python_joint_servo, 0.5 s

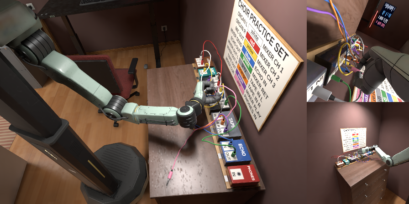R joints 89 37 69 76 -79 -153, 327 -706 129, 61 -76 -23, 78 62 2, 0, tips 23 44 128, 25 69 130, 8 54 75, -13 51 68. Torso joints 682. Base. Camera -319 -712 797, 57 32 -76, 36 -92 -12
arm.servo_j([1.549, 0.641, 1.202, 1.330, -1.373, -2.670])
arm.gripper.move(0.000)
arm.move_thumb(0.023, 0.044, 0.128)
arm.move_index(0.025, 0.069, 0.130)
arm.move_middle(0.008, 0.054, 0.075)
arm.move_ring(-0.013, 0.051, 0.068)
torso.move(0.682)
base.move(0.000, 0.000, 0.000)

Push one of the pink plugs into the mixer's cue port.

arm.servo_j([1.548, 0.635, 1.167, 1.330, -1.365, -2.704])
arm.move_thumb(0.025, 0.062, 0.118)
arm.move_index(0.028, 0.051, 0.119)
arm.move_middle(0.008, 0.054, 0.076)
arm.move_ring(-0.013, 0.050, 0.068)
